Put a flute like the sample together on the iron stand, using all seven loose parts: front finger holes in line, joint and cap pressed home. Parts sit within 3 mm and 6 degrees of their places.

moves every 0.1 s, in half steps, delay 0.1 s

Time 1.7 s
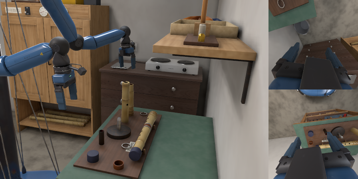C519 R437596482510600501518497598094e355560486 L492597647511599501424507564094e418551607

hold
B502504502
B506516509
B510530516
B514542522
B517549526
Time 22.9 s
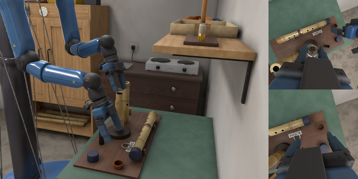C519 R486624471539591485464500407094e389559509 L488594524532589466428500431041e416558601

hold
hold
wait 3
L502502501
L502504501
L502506501
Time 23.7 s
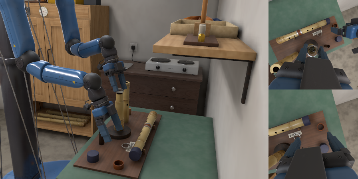C519 R486624471539591485464500407094e389559509 L488594524532589466427500432041e416558601

L500510500
L499510502
L499510502
L500510500
L498510499
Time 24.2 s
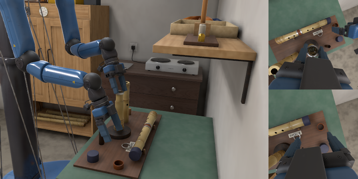C519 R486624471539591485464500407094e389559508 L488597524532589466427500432041e416558601

L498508499
L500510500
L500510500
L499510502
L499508502
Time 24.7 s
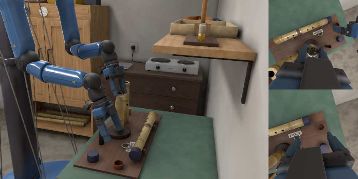C519 R486624471539591485464500407094e389559508 L488600524532589466427500432041e415558602

L500508500
L500510500
L500510500
L498510501
L498510501
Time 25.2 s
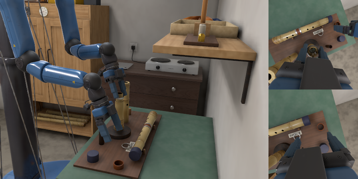C519 R486624471539591485464500407094e389559509 L488603524532589466427500432041e415558602

L500510500
L500510500
L500510500
L499510502
L500506500
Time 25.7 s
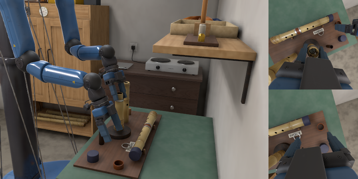C519 R486624471539591485464500407094e389559509 L488606524532589466427500432041e415558602

hold
hold
hold
L500500500
hold
hold
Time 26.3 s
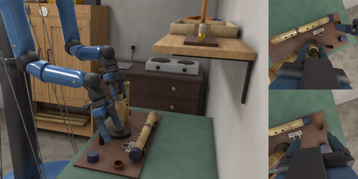C519 R486624471539591485464500407094e389559509 L488606524532589466427500431041e415558602

hold
L500500500500500500524
hold
hold
hold
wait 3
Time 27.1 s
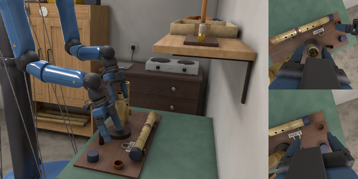C519 R486624471539591485464500407094e389559509 L488606524532589466427500431065e415558602

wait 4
R504510493500494500472 L488502513500498500500
R509522484501488498500 L473504528502496501500
R514534475499482498500 L461506543501494502500
R517544470499478498500 L452504553501492502500
R520548466499476496500 L444502563503492503500
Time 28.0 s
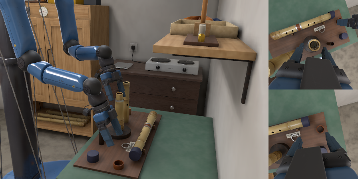C519 R488629467541590488472500404076e392558506 L483607530532589468429500429065e410560607

R521548464499476496500 L445498569503490503500
R517542470499478498500 L457492577503490503500
R513532477499482498500 L472486583502490501500
R507522483501488498500 L488486584502490501500
R503512488500494500500 L500488579502490501500
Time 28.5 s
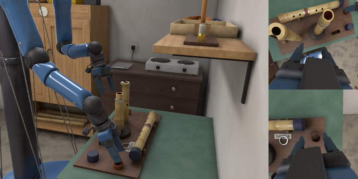C519 R493642459546589497493500400066e404553496 L470605550533590473436500423065e396561623

R502504494 L506494564500492500500
R501502498500498500500 L508500550500494500500
L508502536500494500500
L507502521
L504502509
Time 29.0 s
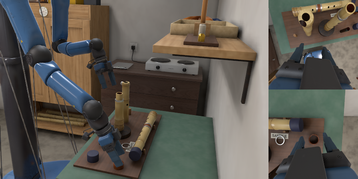C519 R493644457546589499496500400066e407551494 L471604566534591475442500419065e387560628

L501502502
hold
L500500500
hold
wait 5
R501514502
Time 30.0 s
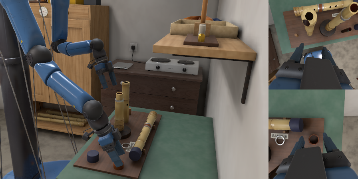C519 R493644457546589499496500400066e407551494 L472604567534591475442500419065e387560628

R501526502
R501526502 L501500498
R500520500
R498512499
R498504499500502500500
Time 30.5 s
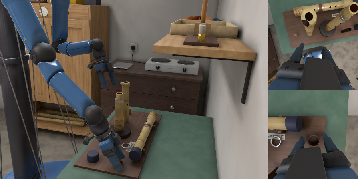C519 R494649458546589499496500400066e412548491 L472604567534591475442500419065e387560628

hold
hold
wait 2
R500500500500500500460
R500500500500500500460
R500498500500500500460
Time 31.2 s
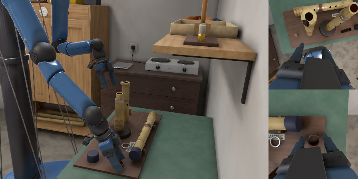C519 R493650458546589498496500400066e412548491 L472604567534591475442500419065e387560628

hold
R499500502
R499500502500500500460
R500500500500500500460
hold
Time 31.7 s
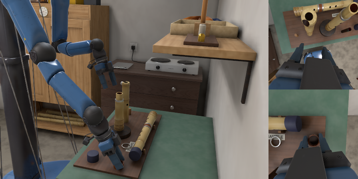C519 R493650458546589498496500400039e412548491 L472604567534591475442500419065e387560628

R502490501
R501472504
R497452518500498500500
R494436534500496500500
R494428548500496500500
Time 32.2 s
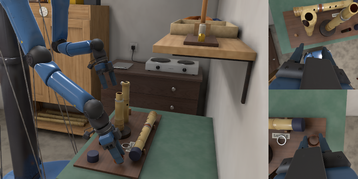C519 R493642460546589498496500400039e406552495 L472604567534591475442500419065e387560628

R495424561500496500500
R495422567500496500500
R495424569501494498500
R494426571
R494428571502496501500
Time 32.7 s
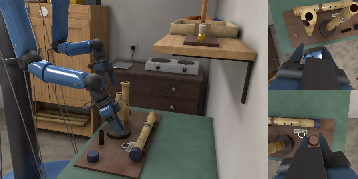C519 R491621477547589500500499400039e392559507 L472604567534591475442500419065e387560628

R495428574502494501500
R495430576
R495430576500496500500
R494432577500494500500
R496434580
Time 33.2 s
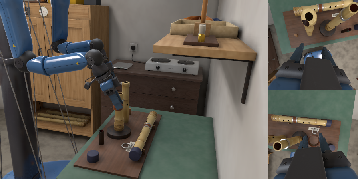C519 R489601498547589501504499400039e385560512 L472604567534591475442500419065e387560628

R497440582502496501500
R498454579502494501500
R502472573
R504490566
R504510559500496500500
